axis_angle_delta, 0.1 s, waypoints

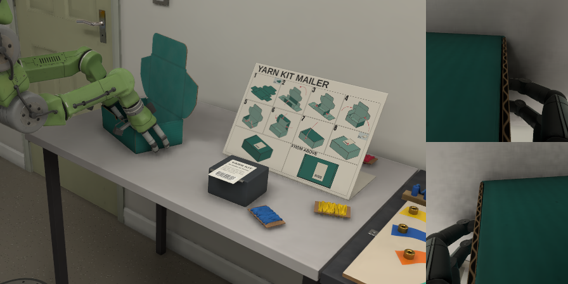R 540 -82 14, 50 5 -87, 1 100 6, 30, tips 18 -21 130, 18 25 132, -18 21 131, -18 -33 147. L 543 148 14, 48 -4 -88, 0 100 -5, 7, tips 18 13 128, 18 -10 129, -18 -11 130, -18 11 129. Base. Camera -149 -1330 642, 54 74 -40, 82 -57 5

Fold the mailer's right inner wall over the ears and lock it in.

right position: -0.1 -0.1 -1.1; rotation: -0.95 -0.30 -0.05 0.5; gripper: 3.0; thumb: 0.0 0.0 0.0; index: 0.0 0.0 0.1; middle: 0.0 -0.1 0.0; ring: 0.0 0.1 -0.1
left position: 0.0 -0.1 -0.1; rotation: 0.01 -0.99 -0.12 0.4; gripper: 0.5; thumb: 0.1 -0.1 0.0; index: 0.0 0.2 -0.1; middle: 0.0 0.3 -0.1; ring: 0.0 -0.4 -0.2
base: 0.0 0.0 0.0
